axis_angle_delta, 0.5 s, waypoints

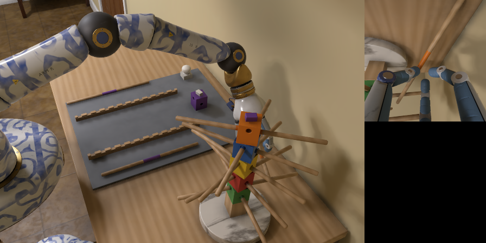R 729 -163 108, 17 -56 -81, 89 -27 37, 18, tips 0 -20 146, 14 8 145, -14 8 145. Base. Camera 284 -680 807, 28 67 -68, 92 -38 0

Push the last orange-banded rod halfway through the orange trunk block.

position: 0.1 -0.1 -1.7; rotation: -0.08 -0.71 -0.70 0.7; gripper: 2.3; thumb: 0.0 0.1 0.1; index: 0.2 0.2 0.1; middle: -0.2 0.2 0.1
